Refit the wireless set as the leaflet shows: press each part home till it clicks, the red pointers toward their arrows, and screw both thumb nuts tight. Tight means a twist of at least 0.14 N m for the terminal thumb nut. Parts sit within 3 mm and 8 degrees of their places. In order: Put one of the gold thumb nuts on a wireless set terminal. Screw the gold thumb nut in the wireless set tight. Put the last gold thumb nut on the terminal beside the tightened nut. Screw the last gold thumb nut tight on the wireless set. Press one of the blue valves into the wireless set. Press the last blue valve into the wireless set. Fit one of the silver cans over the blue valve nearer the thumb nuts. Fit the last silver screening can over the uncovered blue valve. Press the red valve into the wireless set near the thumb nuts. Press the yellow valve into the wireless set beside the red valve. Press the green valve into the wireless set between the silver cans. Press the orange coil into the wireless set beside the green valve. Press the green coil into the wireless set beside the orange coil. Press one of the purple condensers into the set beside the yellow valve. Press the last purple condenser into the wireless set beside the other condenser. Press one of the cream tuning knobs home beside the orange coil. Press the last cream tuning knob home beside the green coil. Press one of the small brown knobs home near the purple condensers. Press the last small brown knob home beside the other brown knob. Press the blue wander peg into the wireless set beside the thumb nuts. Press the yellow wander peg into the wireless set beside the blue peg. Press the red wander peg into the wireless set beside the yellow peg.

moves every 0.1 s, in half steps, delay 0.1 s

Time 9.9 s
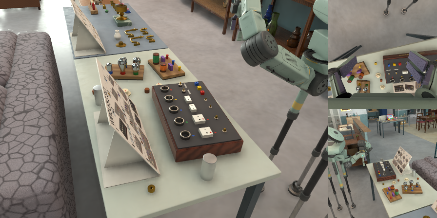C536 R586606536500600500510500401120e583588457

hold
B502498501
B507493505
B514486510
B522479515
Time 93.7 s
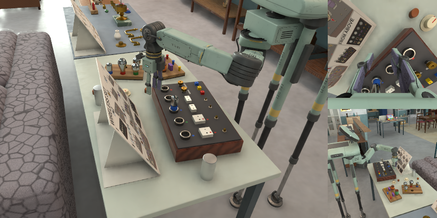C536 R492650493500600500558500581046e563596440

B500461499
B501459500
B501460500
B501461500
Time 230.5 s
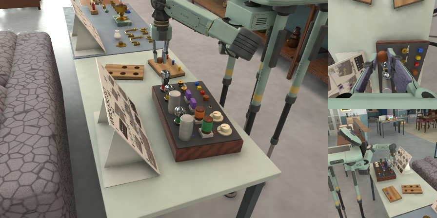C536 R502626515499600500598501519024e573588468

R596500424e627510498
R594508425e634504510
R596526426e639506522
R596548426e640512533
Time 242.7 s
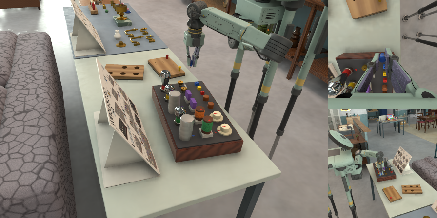C536 R540643532500600500598500520013e616599486

R528536418e578518510
R518536447e555500512
R509524473e528488512
Re511492505
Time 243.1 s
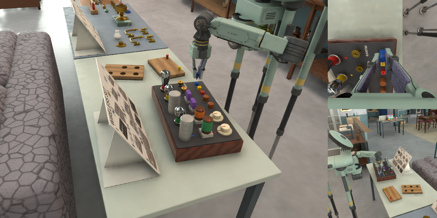C536 R545650520500600500598500520013e628600488

hold
hold
R500502500
R500504500
R500508500
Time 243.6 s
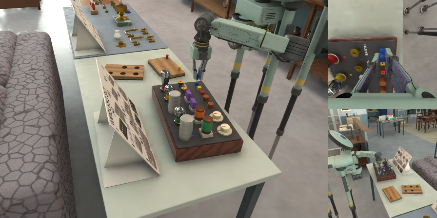C536 R545650520500600500598500520013e628600488

R500510500
R500510500
R500510500
R500510500
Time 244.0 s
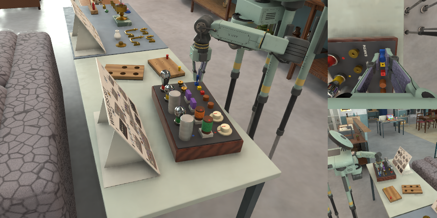C536 R545652519500600500598500520013e628601488

R500510500
R500510500
R500512500
R500514500
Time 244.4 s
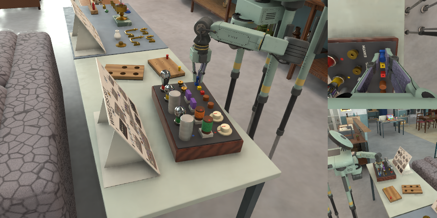C536 R545654519500600500598500520013e628602488

R500514500
hold
R500502500
R500498500
hold
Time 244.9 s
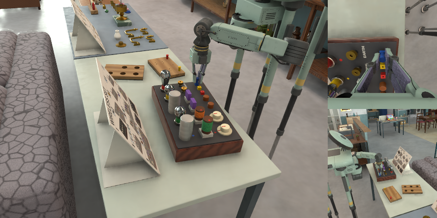C536 R545655520500600500598500520013e628603488

hold
R500498500500500500514
R500498500500500500511
hold
hold
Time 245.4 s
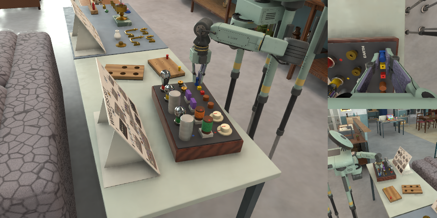C536 R545654519500600500598500520018e628602488

R500496500500500500508
R500488500502500501500
R499474502
R498458506
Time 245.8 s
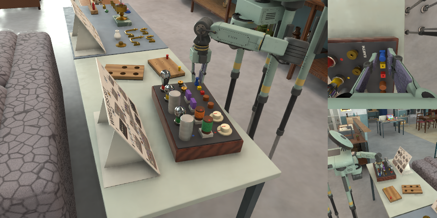C536 R545653520500600500598500520031e629602488

R495452519
R486462546
R476480576
R469492601
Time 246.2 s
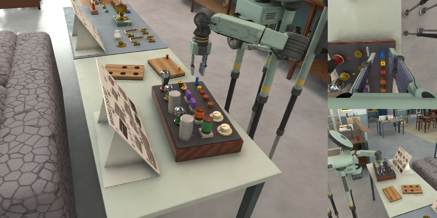C536 R543644526500600500598500520032e622595488

R467498616
R466502621e380476499
R466508621e361502501
R465524625e349512510
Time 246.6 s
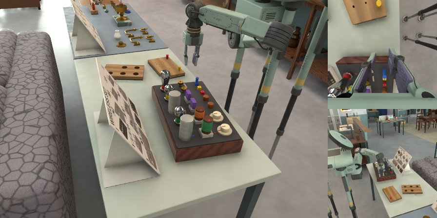C536 R536644550500600500598500520032e597589488

R467544617e352516521
R471564602e363534524
R478566575e399534523
R488552544
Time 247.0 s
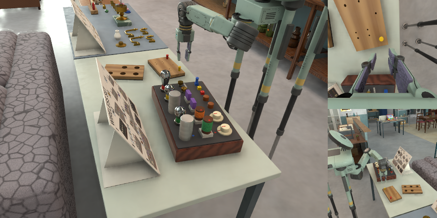C536 R530652570500600499598500520032e574592492

R495532519
hold
hold
hold
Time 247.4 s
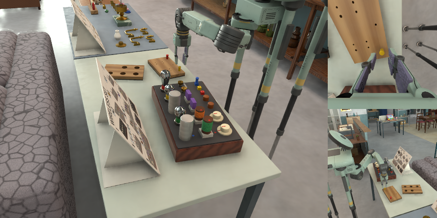C536 R528660577500600500598500520032e566595495

hold
R500504500
R498512499
R498530499
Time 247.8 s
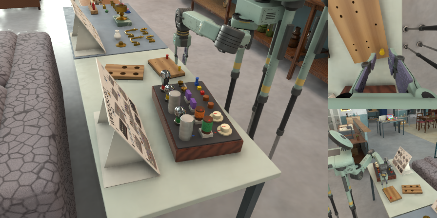C536 R528660577500600500598500520032e566595494

R498546499
R500546500
R500532500500500500474
R500516500
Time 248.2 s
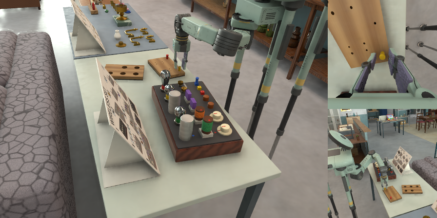C536 R528669576500600500598500520032e564599494

R500506500
hold
hold
hold
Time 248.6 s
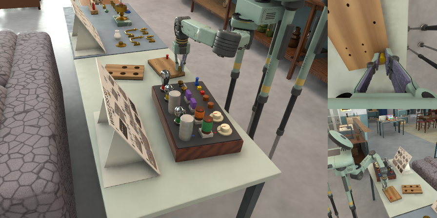C536 R528670576500600500598500520014e564599494

hold
hold
hold
hold
R500484500
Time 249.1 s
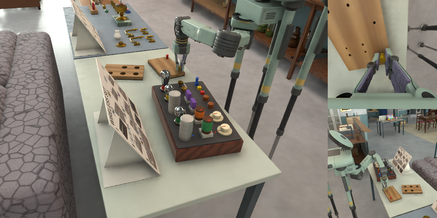C536 R528670577500600500598500520013e564599494

R501464498
R502436494
R504416486
R511404459
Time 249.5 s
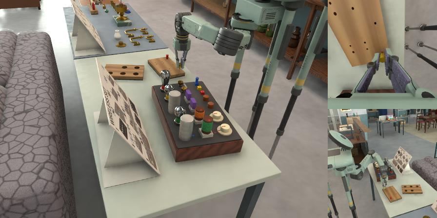C536 R528660576500600500598500520012e568594494

R519406428
R528422400
R534444381
R536470373e633522475
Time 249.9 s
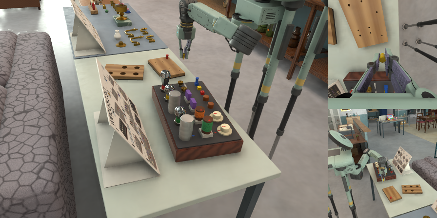C536 R533642560499600501598501520012e590596487

R536490371e639512489
R536500371e637498505
R536502371e630490518
R536500373e616492522
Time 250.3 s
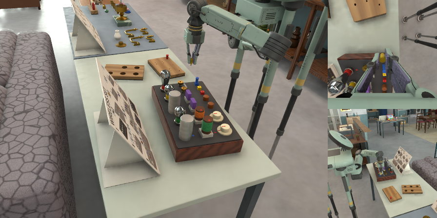C536 R540640533500600501598500520013e619597487

R533506384e585512516
R526526410e561518512
R515544442e544500514
R508548471e526494511
